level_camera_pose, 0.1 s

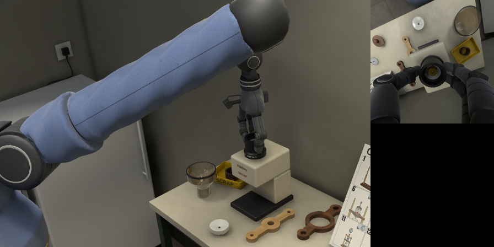R 117 770 1378, 0 100 0, -22 0 98, 49, tips 0 -37 176, 15 34 178, -15 35 178. Camera 1008, -5 45 89, 99 12 0
R529693595500600500478500598049t500500500i500500500m500500500

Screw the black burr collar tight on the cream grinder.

R529692595500600500481500598034t500514496i500491498m500488498
